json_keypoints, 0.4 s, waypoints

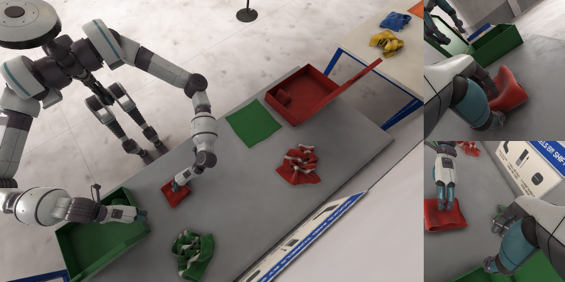R 776 -147 1014, 0 0 -100, 71 70 0, 56, tips 21 20 154, 30 96 154, 6 96 154. L 736 97 850, -1 -30 -95, 1 95 -30, 37, tips 21 -29 153, 30 -87 155, 6 -86 155. Base. Camera 1099 145 1988, -38 20 -90, 59 80 -7
{"right": {"points": [776.0, -147.2, 1134.3, 748.7, -173.4, 1014.3, 802.6, -120.2, 1014.3], "thumb": [21.2, 19.8, 153.5], "index": [29.9, 95.7, 154.3], "middle": [5.6, 96.1, 154.2]}, "left": {"points": [736.8, 133.1, 964.7, 736.4, 124.1, 841.7, 735.7, 69.8, 858.9], "thumb": [21.3, -28.9, 153.4], "index": [30.2, -86.5, 154.5], "middle": [6.1, -85.9, 154.6]}, "base": [0.0, 0.0, 0.000]}

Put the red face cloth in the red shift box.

{"right": {"points": [775.7, -147.3, 1134.3, 748.4, -173.5, 1014.3, 802.4, -120.4, 1014.3], "thumb": [21.2, 19.9, 153.5], "index": [29.6, 95.7, 155.1], "middle": [5.7, 96.4, 154.8]}, "left": {"points": [736.9, 127.8, 962.0, 736.6, 112.2, 841.1, 736.0, 70.6, 854.3], "thumb": [21.3, -34.8, 153.4], "index": [30.2, -79.2, 154.5], "middle": [6.1, -78.2, 154.7]}, "base": [0.1, 0.2, 0.000]}
